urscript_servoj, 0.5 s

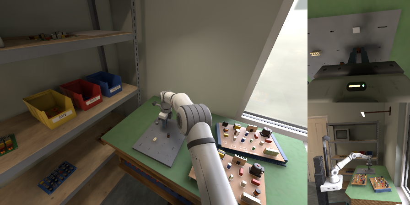R joints -26 55 59 0 66 128, 692 309 35, 0 0 -100, 98 -21 0, 13. Torso joints 406. Base. Camera 10 177 659, 80 25 -54, 30 -96 0
servoj([-0.4543, 0.9618, 1.0278, 0.0006, 1.1543, 2.2341])
rq_move(226)
set_torso([0.406])
set_base([0.000, 0.000, 0.0000])

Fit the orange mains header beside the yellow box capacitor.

servoj([-0.3415, 0.7897, 1.2383, 0.0011, 1.1135, 2.0853])
rq_move(254)
set_base([0.000, 0.000, 0.0001])
